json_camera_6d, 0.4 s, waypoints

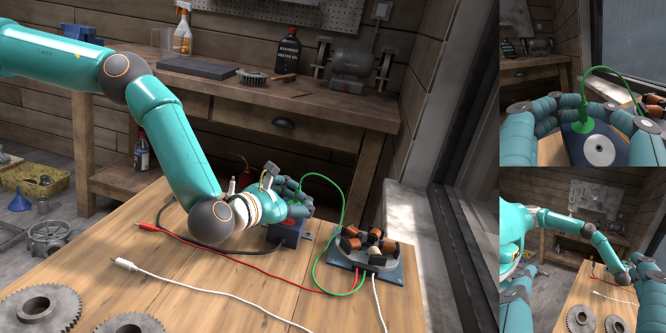R -293 -20 296, 11 -31 95, 99 -8 -14, 126, tips 0 -75 146, 12 74 147, -12 74 147. L 99 51 750, 68 -14 72, 69 47 -55, 4, tips 0 11 129, 12 -9 130, -12 -10 131. Base. Camera 398, 14 -91 -40
{"right": {"position": [-0.293, -0.020, 0.296], "rotation": [-0.119, -0.949, -0.293, 0.987, -0.079, -0.143], "gripper": 0.126, "thumb": [0.000, -0.075, 0.146], "index": [0.012, 0.074, 0.147], "middle": [-0.012, 0.074, 0.147]}, "left": {"position": [0.099, 0.051, 0.750], "rotation": [0.264, -0.870, -0.416, 0.687, 0.472, -0.552], "gripper": 0.004, "thumb": [0.000, 0.011, 0.129], "index": [0.012, -0.009, 0.130], "middle": [-0.012, -0.010, 0.131]}, "base": [0.000, 0.000, 0.000]}

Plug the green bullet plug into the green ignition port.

{"right": {"position": [-0.292, -0.020, 0.296], "rotation": [-0.118, -0.949, -0.293, 0.987, -0.079, -0.143], "gripper": 0.126, "thumb": [0.000, -0.075, 0.146], "index": [0.012, 0.074, 0.147], "middle": [-0.012, 0.074, 0.147]}, "left": {"position": [0.096, 0.066, 0.756], "rotation": [0.266, -0.870, -0.415, 0.687, 0.473, -0.552], "gripper": 0.000, "thumb": [0.000, -0.003, 0.119], "index": [0.012, 0.001, 0.123], "middle": [-0.012, 0.005, 0.123]}, "base": [0.000, 0.000, 0.000]}
